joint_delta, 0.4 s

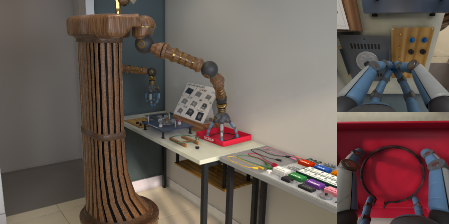R joints 55 73 -123 81 72 -54 -4, 660 -406 27, 4 -2 -100, 74 67 2, 195, tips 0 -110 179, 110 0 179, 0 110 179, -109 0 179. L joints 72 65 -110 115 59 -84 88, 542 320 164, 0 0 -100, -78 -63 0, 10, tips 0 15 179, 15 0 180, 0 -14 179, -16 0 179. Torso joints 551. Base. Camera -1232 -2185 789, 60 77 -22, 79 -61 0

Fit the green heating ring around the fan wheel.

R507511506519502490505500t500500500i500500500m500500500r500500500 L500500500500500500500490t499490494i485501492m500515491r519500488 B500500500
